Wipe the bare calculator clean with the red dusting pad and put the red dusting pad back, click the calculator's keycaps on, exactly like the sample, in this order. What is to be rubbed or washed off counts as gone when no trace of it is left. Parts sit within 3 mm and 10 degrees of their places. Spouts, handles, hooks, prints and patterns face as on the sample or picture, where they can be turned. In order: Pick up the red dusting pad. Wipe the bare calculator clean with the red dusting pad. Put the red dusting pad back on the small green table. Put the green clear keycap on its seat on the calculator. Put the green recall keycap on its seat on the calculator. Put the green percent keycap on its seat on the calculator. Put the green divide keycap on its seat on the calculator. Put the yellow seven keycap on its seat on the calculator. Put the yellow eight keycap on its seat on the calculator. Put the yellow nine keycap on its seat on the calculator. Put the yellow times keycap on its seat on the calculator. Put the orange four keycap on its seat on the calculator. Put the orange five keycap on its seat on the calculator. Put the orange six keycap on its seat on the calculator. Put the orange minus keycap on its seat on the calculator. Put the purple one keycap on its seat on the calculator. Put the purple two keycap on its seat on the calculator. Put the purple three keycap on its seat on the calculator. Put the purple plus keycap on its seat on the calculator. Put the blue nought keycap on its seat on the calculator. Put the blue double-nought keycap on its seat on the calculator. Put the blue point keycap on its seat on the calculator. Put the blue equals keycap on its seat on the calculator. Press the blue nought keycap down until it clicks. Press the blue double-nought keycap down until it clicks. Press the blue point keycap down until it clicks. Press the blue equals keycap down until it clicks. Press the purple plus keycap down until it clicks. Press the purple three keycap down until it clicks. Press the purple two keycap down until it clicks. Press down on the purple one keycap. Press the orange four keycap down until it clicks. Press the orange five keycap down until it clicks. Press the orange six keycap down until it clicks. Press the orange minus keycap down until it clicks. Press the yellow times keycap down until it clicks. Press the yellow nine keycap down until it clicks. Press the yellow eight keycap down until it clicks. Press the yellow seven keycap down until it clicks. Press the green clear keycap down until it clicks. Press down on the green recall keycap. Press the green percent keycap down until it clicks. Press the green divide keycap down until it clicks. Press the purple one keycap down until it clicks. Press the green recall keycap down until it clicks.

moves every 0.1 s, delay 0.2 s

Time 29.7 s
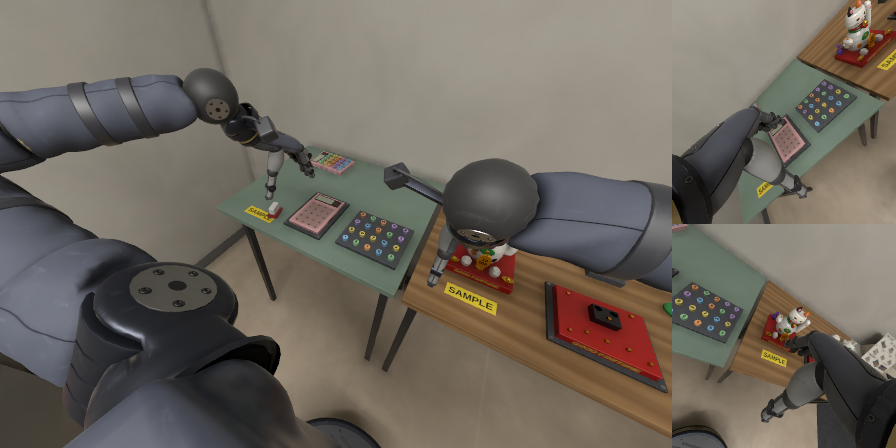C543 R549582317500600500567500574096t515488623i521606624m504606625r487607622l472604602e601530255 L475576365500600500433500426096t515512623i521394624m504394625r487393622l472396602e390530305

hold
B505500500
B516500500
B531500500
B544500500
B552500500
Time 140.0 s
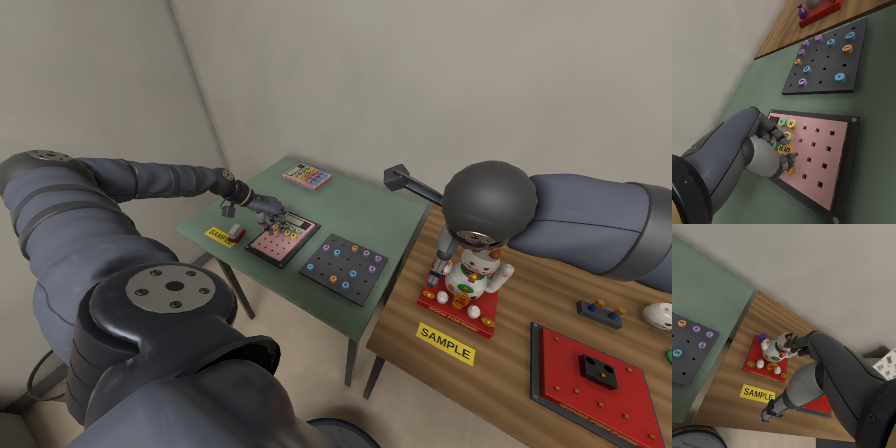C543 R549583317500600500567500574096t515488623i521606624m504606625r487607622l472604602e601530255 L451638389503600501403503476005t515468624i516441625m506455563r490458556l478458551e398550324

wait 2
L500500499
hold
L500500500
hold
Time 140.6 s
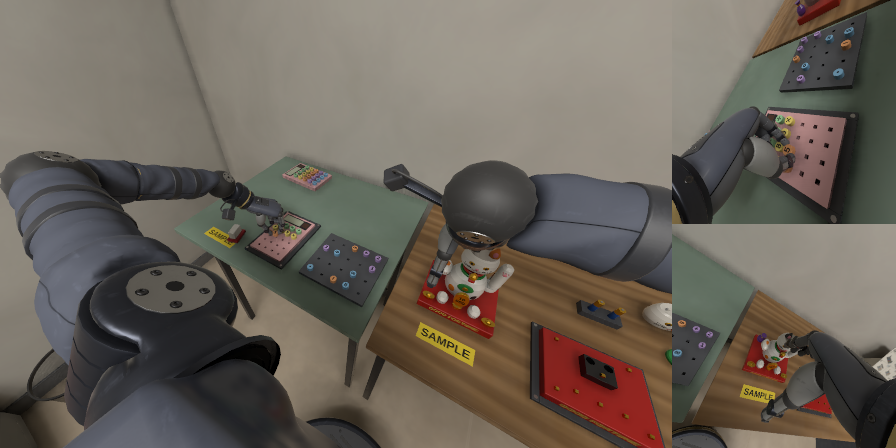C543 R549583317500600500567500574096t515488623i521606624m504606625r487607622l472604602e601530255 L450640389502600501403503476005t515468624i516441625m506455563r490457556l478458551e398550325

L501500500
L501501500
L501503500
L501505500
hold
L500501500
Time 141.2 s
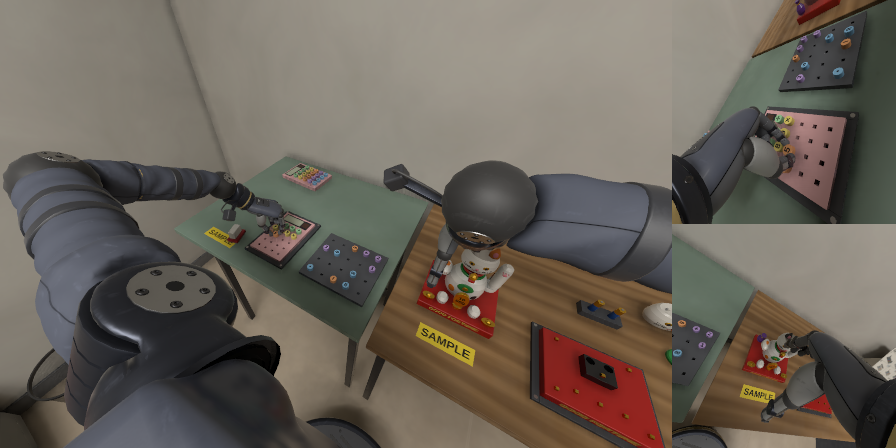C543 R549583317500600500567500574096t515488623i521606624m504606625r487607622l472604602e601530255 L451641389502600501403503476005t515468624i516441625m506455563r490457556l478458551e398551326

hold
hold
L500501500t501493498i501507498
Lt499500500i500501500
L500501500t500502500i500499500
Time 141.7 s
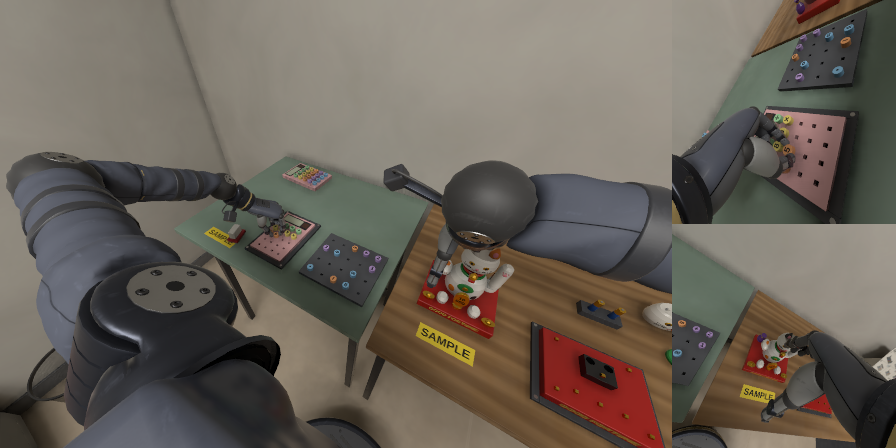C543 R549583317500600500567500574096t515488623i521606624m504606625r487607622l472604602e601530255 L451641389502600501403503476005t515468624i516440625m506455563r490457556l478458551e399551326

L500500500t500503500i500497500
L500495500t500503500i499496500
L501490499500502500500
L509489498500513500500t500501500i499497500m500500502r500501502l500501501
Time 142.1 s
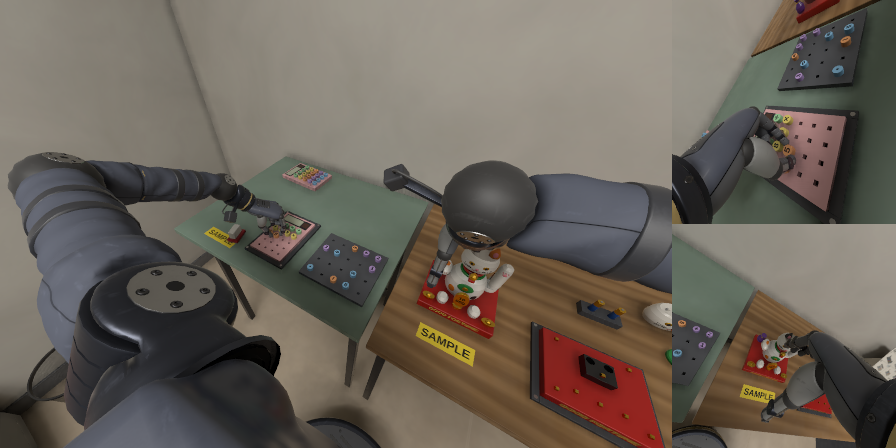C543 R549583317500600500567500574096t515488623i521606624m504606625r487607622l472604602e601530255 L451641389502600501403502476010t515471624i515437625m506455563r490457556l478458551e398551326

L520490496500524500500i500498500m500501507r500502506l501502505
L534494494500528500500m500501505r500501504l500501504
L546498491500529500500m500503505r500502506l500501503
L552500489500529500500m500500505r500501504l500500502
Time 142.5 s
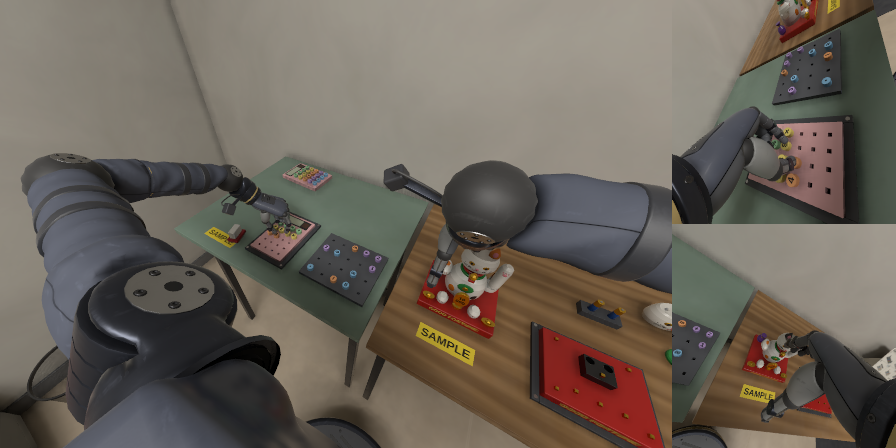C543 R549583317500600500567500574096t515488623i521606624m504606625r487607622l472604602e601530255 L460637388503600501400503505012t515472624i515434626m506456568r490458561l479460555e402554330

L553500489500528500500m500500505r500502503
L552499490500528500500r500500502e537516527
L552499490500529500500m500500502r500500502l500500502
L552499490500529500500m500499502
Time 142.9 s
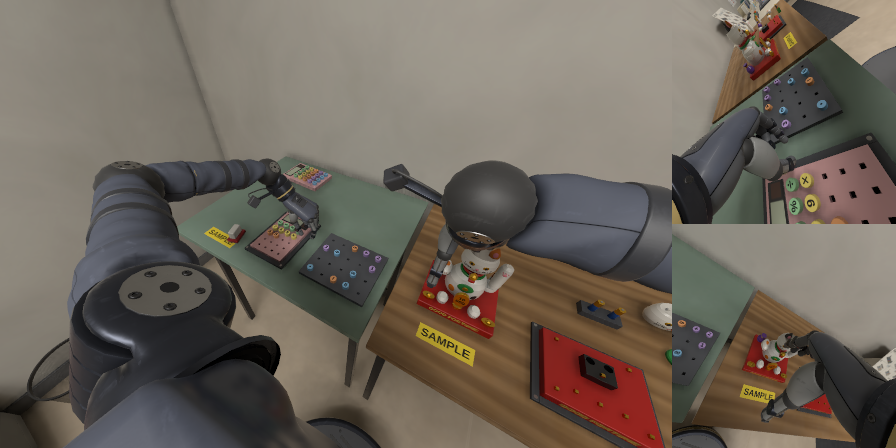C543 R549583317500600500567500574096t515488623i521606624m504606625r487607622l472604602e601530255 L482637383503600499412503548012t515472624i515434626m506457573r490460564l478460556e416563341

L551500489500528501500
L549499490500528500500l501500501
L544500491500528500500
L532505493500528500500
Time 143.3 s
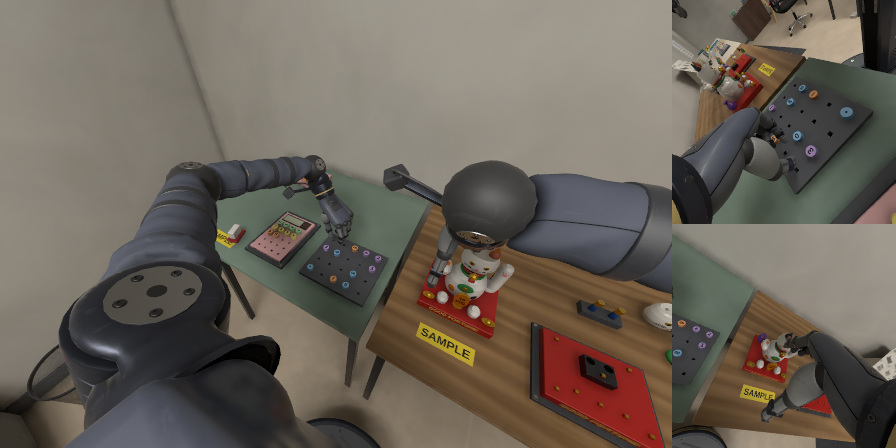C543 R549583317500600500567500574096t515488623i521606624m504606625r487607622l472604602e601530255 L505637378502600498441502581012t515472624i515434626m506456574r490460566l478460558e437569351

L520508495500527500500l500501501
L510510498500518500500
L504511499500508501500e515503500
L500511499e507501500
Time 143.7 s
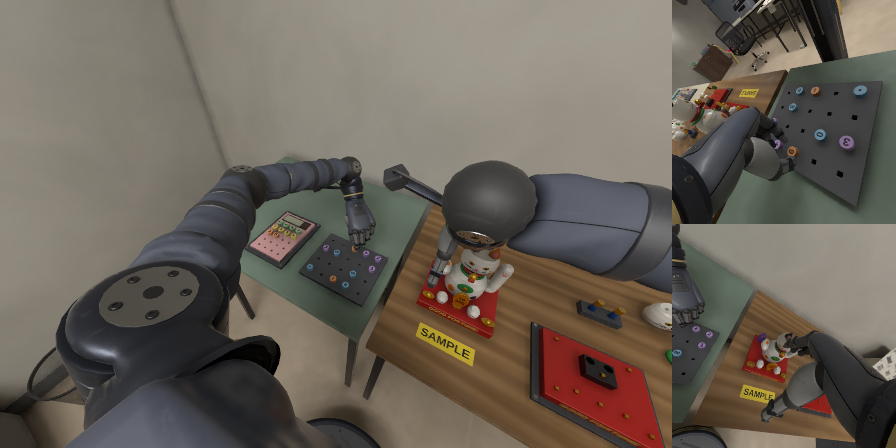C543 R549583317500600500567500574096t515488623i521606624m504606625r487607622l472604602e600530255 L515640376501600498475503597012t515472624i515434626m506456574r490460566l479461559e455573353

L500508500
L500505500
hold
hold
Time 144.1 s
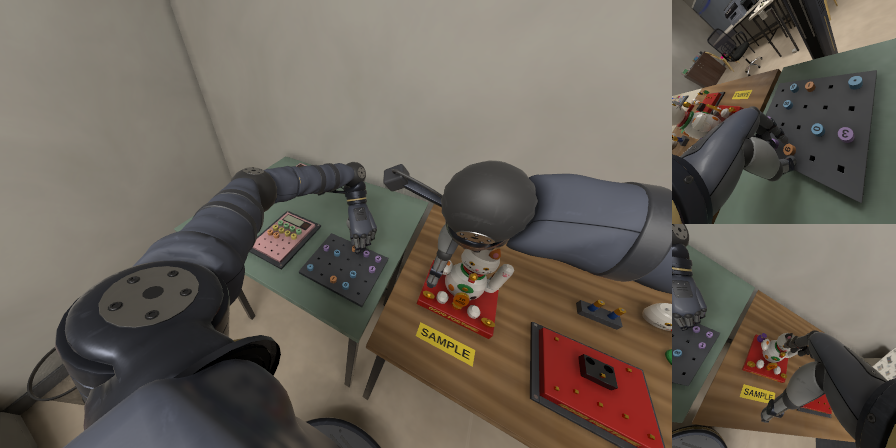C543 R549583317500600500567500574096t515488623i521606624m504606625r487607622l472604602e601530255 L515644376500600498477502597012t515472624i515434626m506456574r490460566l478461559e458574353

hold
Lt500497500i500505500
L500499500500499499500t500496500i500506500
Lt500496500i500506500
Lt500496500i501507499
Lt500499500i500504499
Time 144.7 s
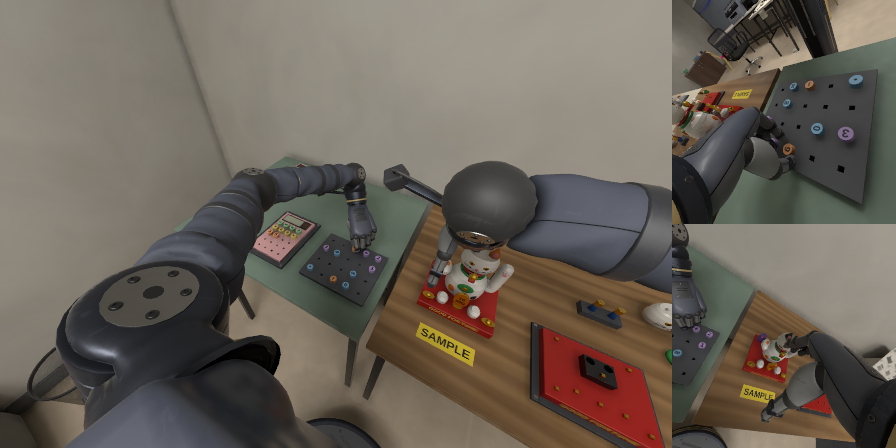C543 R549583317500600500567500574096t515488623i521606624m504606625r487607622l472604602e601530255 L515643376501600498476503597008t515470624i515438626m506456574r490460566l478461559e457574353

L500499500t501494498i502508497m500500498r500500498l500499499
L500495500t501488496i502513495m500500497r500500497l501500497
L500491500t501485495i502514495l501499497
L499488500m500500497r500500497
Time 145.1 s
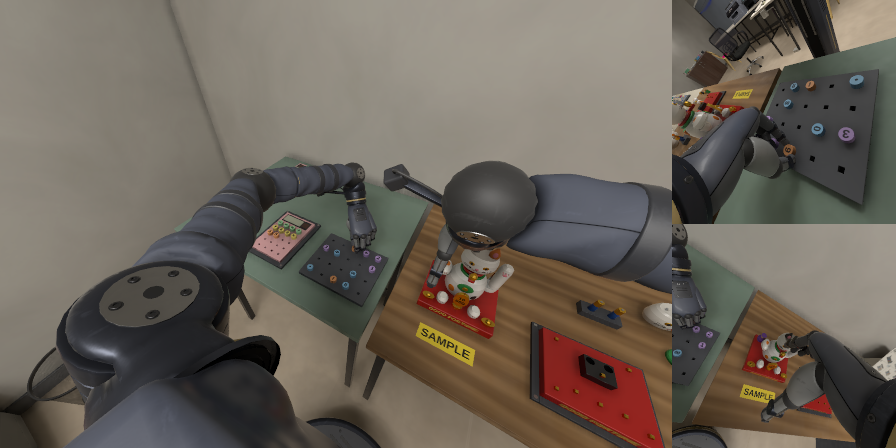C543 R549583317500600500567500574096t515488623i521606624m504606625r487607622l472604602e601530255 L515643376501600498476503597006t515470624i516441625m506456574r490460565l478461559e457573353

L498486500500498500500m500500497r500500497l501499498
L494486500500492501500t502487496m500500497l500500498
L487488502500486500500m500500497r500500497l500500498
L480493503500482500500
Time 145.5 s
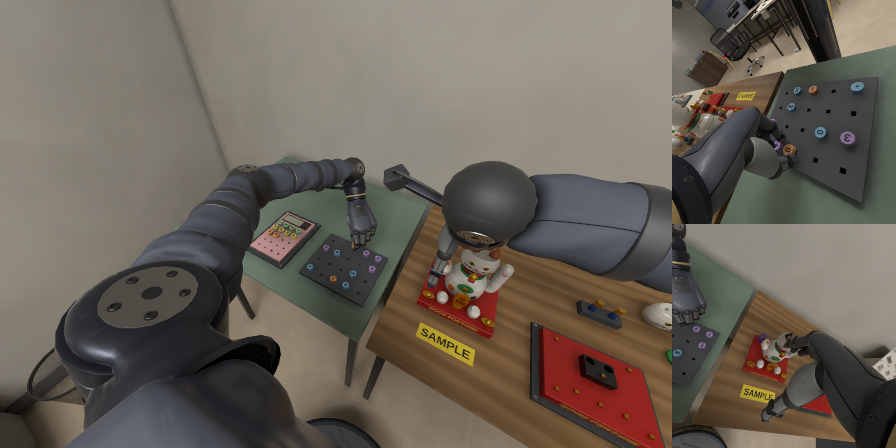C543 R549583317500600500567500574096t515488623i521606624m504606625r487607622l472604602e601530255 L515638376501600498473502596005t515468624i516441625m506456570r490460562l479460556e453571354

L474498504500481500500m500500497r500500497l500499498
L472500504500482500500
L473500504500482500500
L474500504500482499500m500500497r500499498l500499498
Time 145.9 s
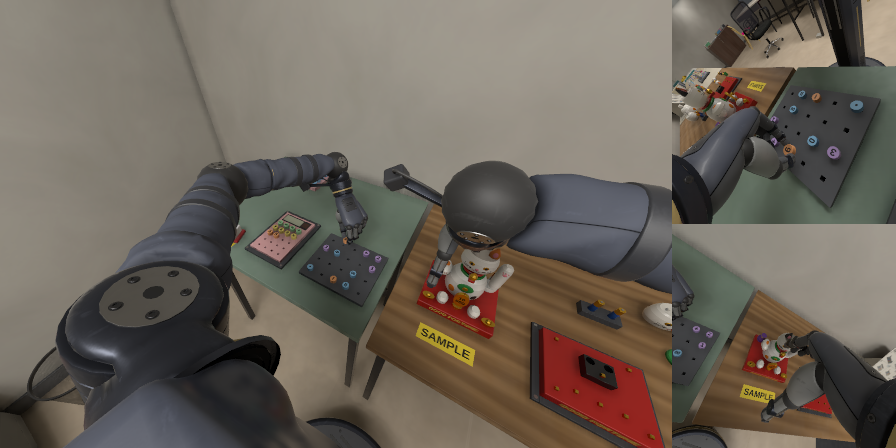C543 R549583317500600500567500574096t515488623i521606624m504606625r487607622l472604602e601530255 L505635378501600498448502586005t515469624i516441625m506456567r490460559l479460553e438569351

L473500504500482499500
L472500504500482500500
L473499504500482500500m500499498r499499499
L473500504500482500500
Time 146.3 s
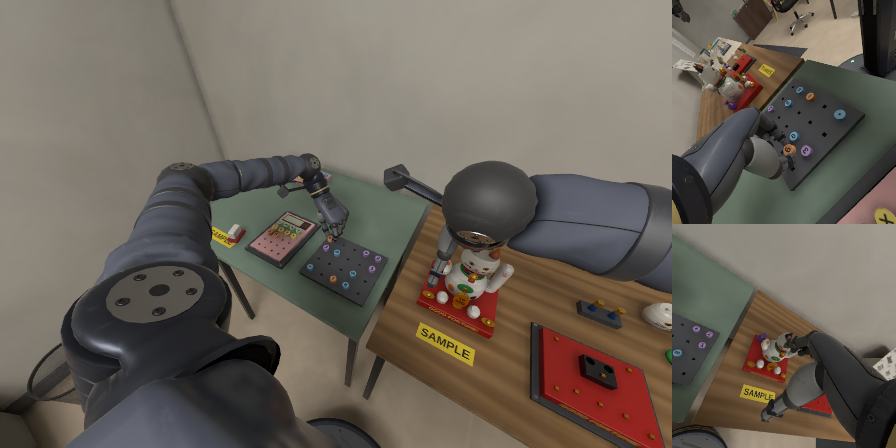C543 R549583317500600500567500574096t515488623i521606624m504606625r487607622l472604602e601530255 L493635380502600499427502568005t515469624i516441625m507455564r490459557l478459551e423566345

L473500504500482500500
L472500504500482500500r500498499
L472500504500482500500
L473500504500482500500
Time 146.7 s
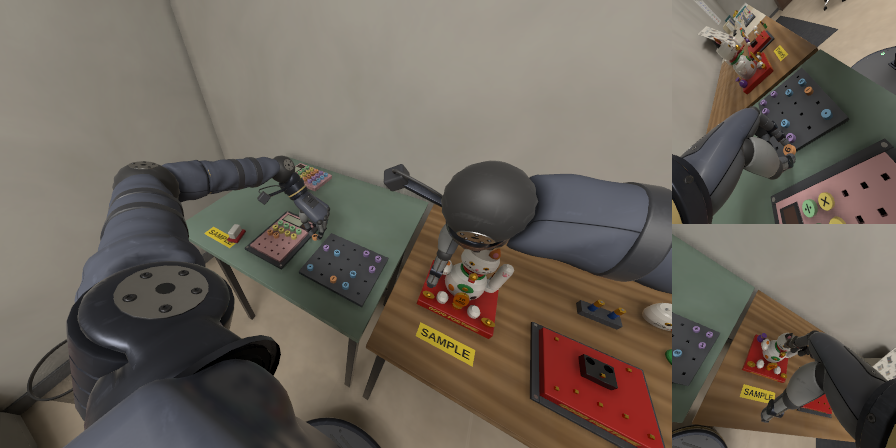C543 R549583317500600500567500574096t515488623i521606624m504606625r487607622l472604602e601530255 L481635382502600499411502545006t515469624i516441625m507454562r490458556l478458551e412561338

L473500504500482500500
L473500504500482500500
L473500504500482499500
L475500503500482499500
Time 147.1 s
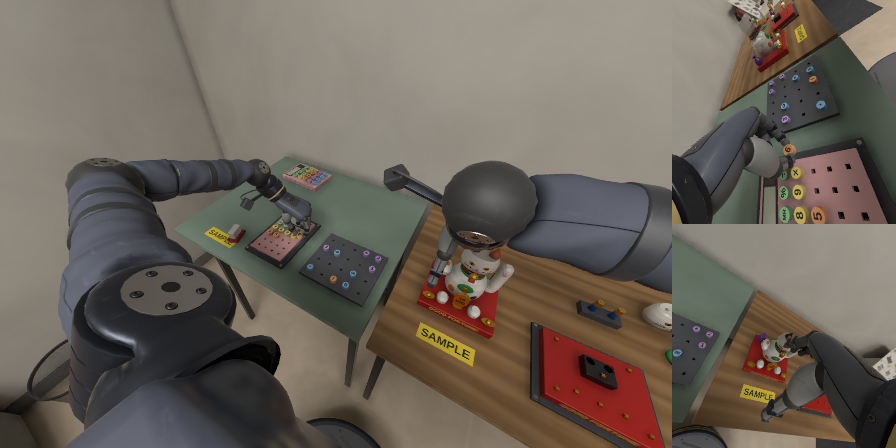C543 R549583317500600500567500574096t515488623i521606624m504606625r487607622l472604602e601530255 L469635384502600500402502518006t515469624i516441625m507454562r490457555l478458551e403555331

L477500503500482500500
L484504502500482500500e489493488
L490508502500483500500e492497490
L495509501500489500500
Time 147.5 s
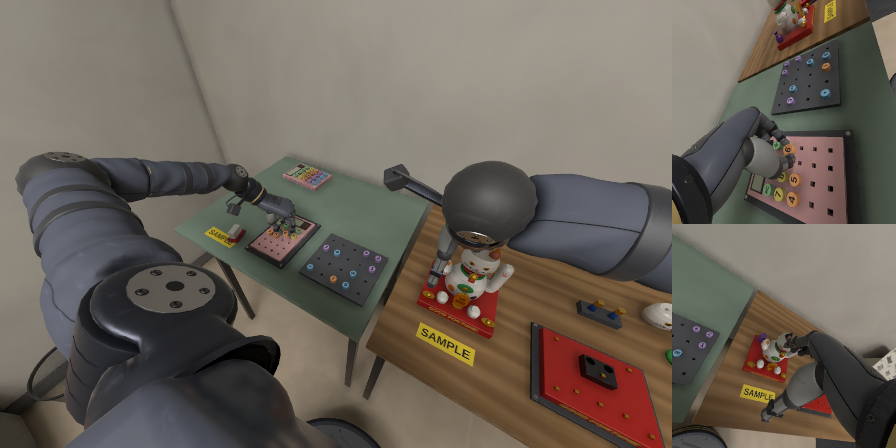C543 R549583317500600500567500574096t515488623i521606624m504606625r487607622l472604602e601530255 L458636385503600501401503490006t515469624i516441625m507454562r490457555l478458551e398551325

L497508500500495501500
L500505500
hold
L500501500500500500500
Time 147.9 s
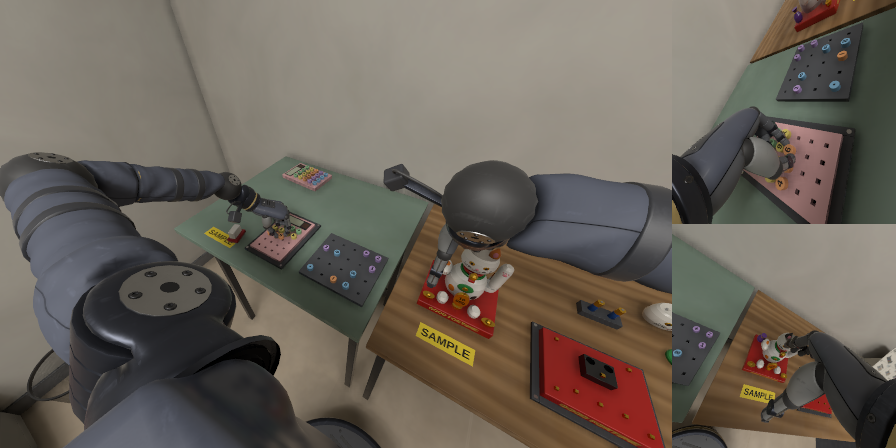C543 R549583317500600500567500574096t515488623i521606624m504606625r487607622l472604602e601530255 L456639386502600501403503476006t515469624i516441625m507454562r490457555l478458551e397551324

hold
hold
hold
L501499500
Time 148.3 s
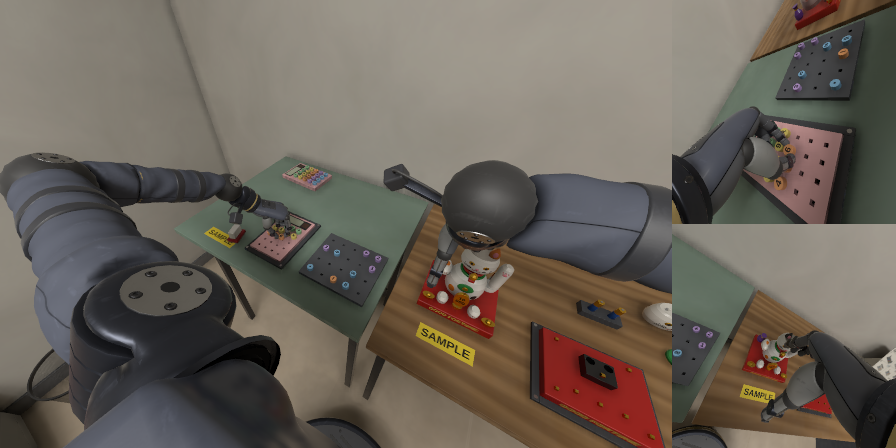C543 R549583317500600500567500574096t515488623i521606624m504606625r487607622l472604602e601530255 L456640386502600501403503476006t515469624i516441625m507454562r490457555l478458551e398551324

L501500500
L501503500
L501505500
hold
L500501500
hold
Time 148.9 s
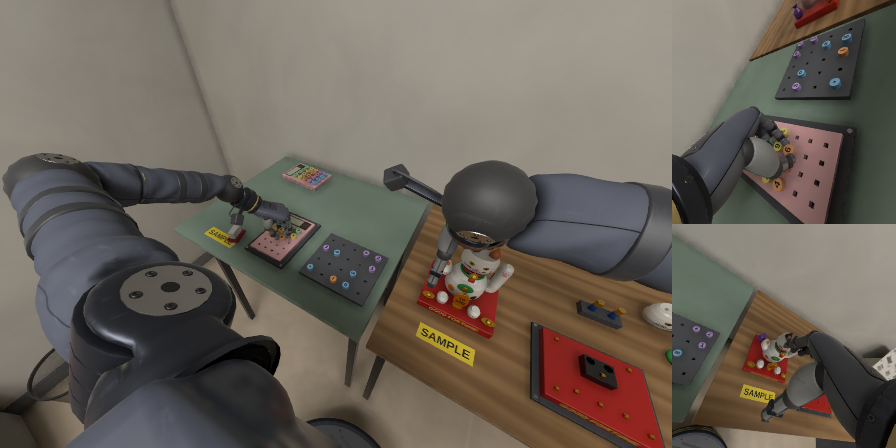C543 R549583317500600500567500574096t515488623i521606624m504606625r487607622l472604602e601530255 L457641386502600501403503476006t515469624i516441625m507454562r490457555l478458551e398551325

hold
L500501500t502490497i502510497
Lt501496499i501503499
L500501500t500501500i500499500
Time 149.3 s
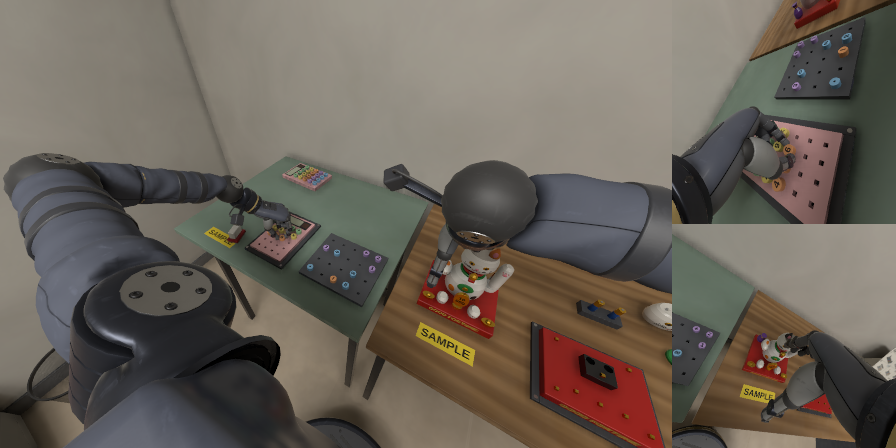C543 R549583317500600500567500574096t515488623i521606624m504606625r487607622l472604602e601530255 L457641386502600501403503476006t515469624i516441625m507454562r490457555l478458551e398551325

Lt500502500i500498500
L500495499t500504500i499497500
L501490499500498500500
L506489495500488500500i499497500m500500501
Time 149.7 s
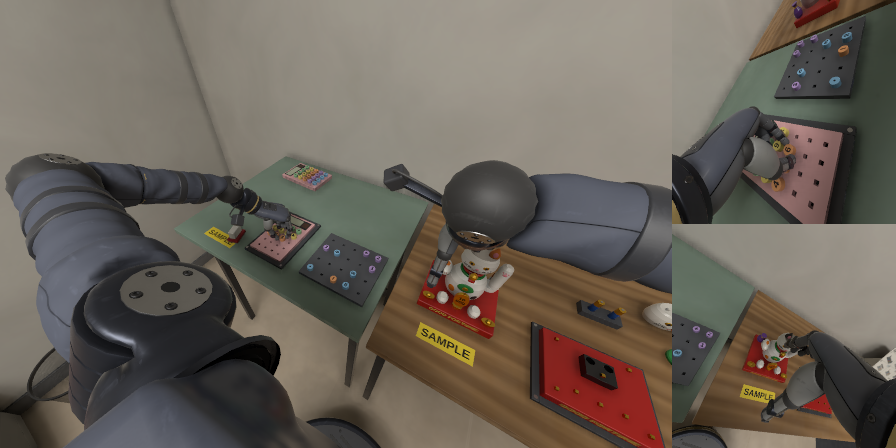C543 R549583317500600500567500574096t515488623i521606624m504606625r487607622l472604602e601530255 L457641386502600501403503476009t515471624i516438625m507454562r490457555l478458551e398551325

L510491490500478500500t500499500i500497500m500501505r500502504l500501504
L511493488500480500500t500499500m500502507l500501503
L511497489500488500500t500500501m500501504r500502507l501502506
L511500491500491500500m500502504l500501503
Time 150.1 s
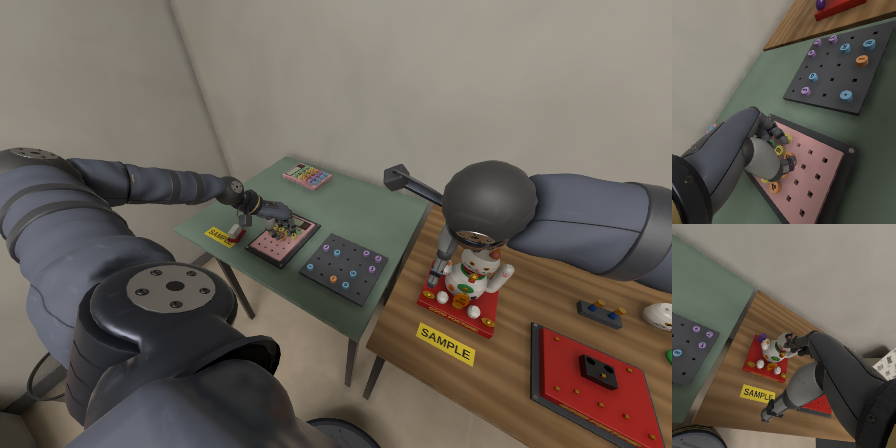C543 R549583317500600500567500574096t515488623i521606624m504606625r487607622l472604602e601530255 L460637382502600501411502454012t515472624i515434626m507456566r490458558l478459553e396546321

L510500492500491500500m500502504r500500503l500500503
L510500491500491500500r500500502l500500502
L510500490500492500500m500500502r500500502
L511500489500492500500m500499502r500500502
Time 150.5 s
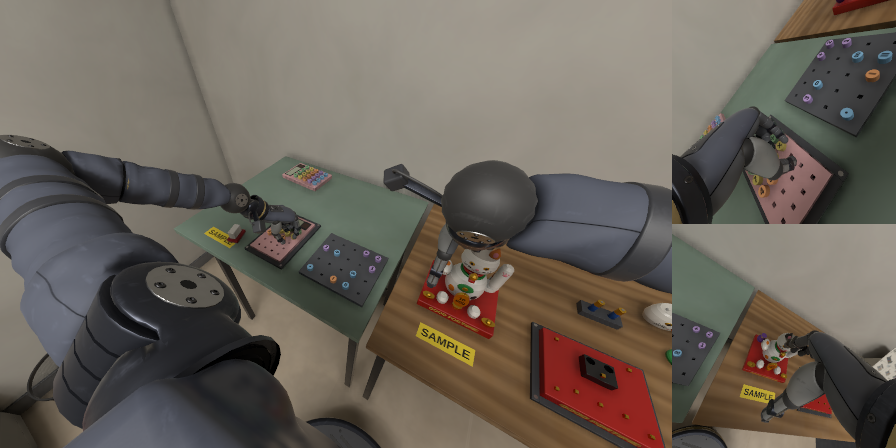C543 R549583317500600500567500574096t515488623i521606624m504606625r487607622l472604602e601530255 L465637378502600502419502442011t515473625i515434626m507458571r490459563l478460557e397542322

L512500489500490500500r500500502l501500501
L513499489500489499500
L513499489500489499500m499499501r500501501
L512500489500489500500l500500501
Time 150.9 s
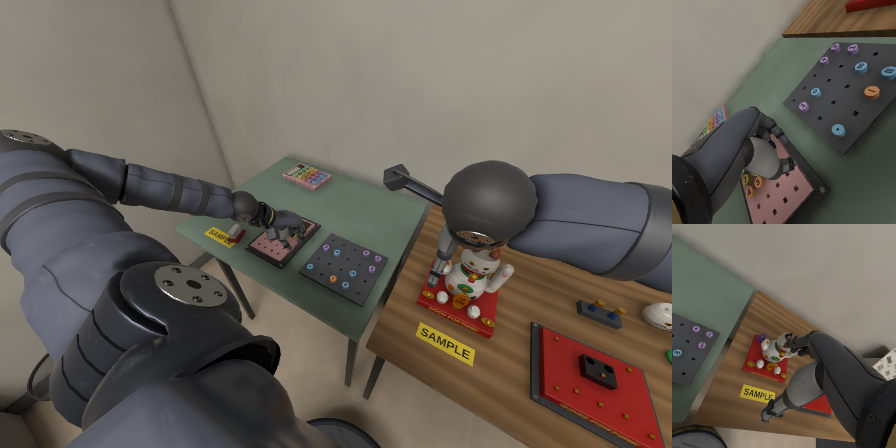C543 R549583317500600500567500574096t515488623i521606624m504606625r487607622l472604602e601530255 L470637373502600502427503431012t515473625i515434626m507457573r490459565l479460559e396543321

L514500487500487500500e499515501
L522500480500481500500
L531500473500475500500m500500501
L534500470500472500500
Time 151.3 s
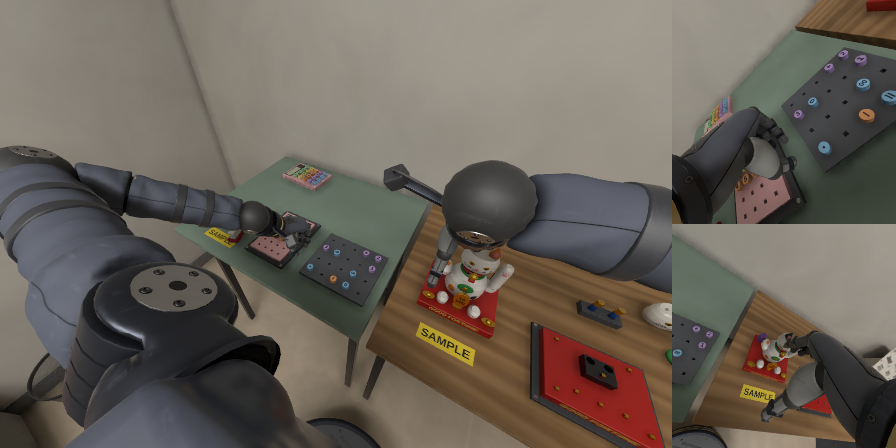C543 R549583317500600500567500574096t515488623i521606624m504606625r487607622l472604602e601530255 L477637367502600502444503417012t515473625i515434626m506457574r490460566l479461560e397549323

L534500470500471500500
L532500472500470501500
L528500474500471501500
L521505480500471501500
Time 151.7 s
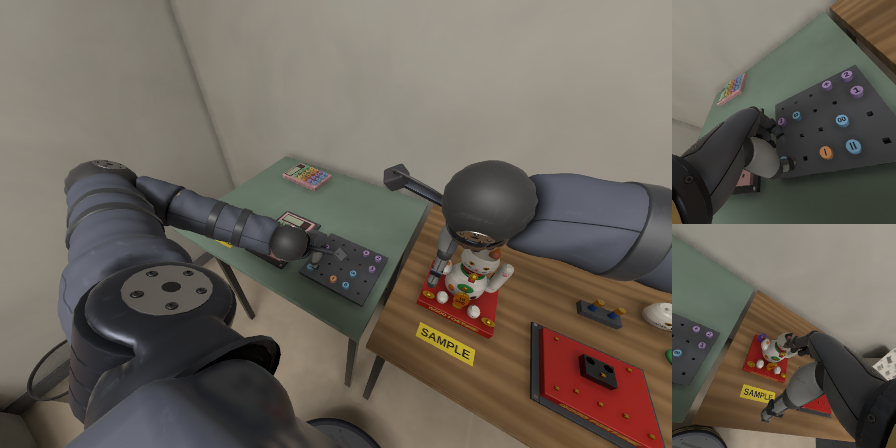C543 R549583317500600500567500574096t515488623i521606624m504606625r487607622l472604602e601530255 L492637354501600503484503401012t515473625i515434626m506457574r490460566l479461560e411563338

L514509487500473501500
L507511493499482500500e529518509
L502512497499492500500e514507504
L500511499500497501500
